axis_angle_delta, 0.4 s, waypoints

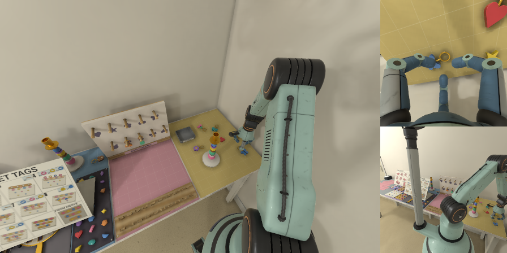R 376 -321 849, -1 1 -100, 71 -70 -1, 34, tips 0 -25 133, 22 12 132, -22 12 132. Base. Head -25 47. Camera 42 176 1562, 62 -29 -73, -42 -91 0

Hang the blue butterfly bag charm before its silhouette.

position: 0.4 -0.3 -4.5; rotation: 0.00 -0.03 1.00 3.2; gripper: 3.4; thumb: 0.0 -0.1 0.0; index: 0.0 0.0 0.0; middle: 0.1 -0.1 0.0
base: 0.0 0.0 0.0
